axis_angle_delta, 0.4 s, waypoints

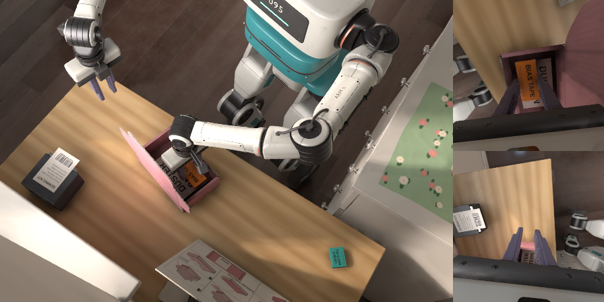R 566 -199 218, 0 -1 -100, -100 5 0, 28. L 518 74 68, 0 0 -100, 100 -4 0, 44. Base. Camera 786 477 1338, -28 -27 -92, -73 68 2

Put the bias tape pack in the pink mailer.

right position: 0.0 0.0 0.0
left position: 0.1 0.0 -3.5; rotation: -0.14 -0.97 -0.19 0.2; gripper: 4.1
base: 0.0 0.0 0.0
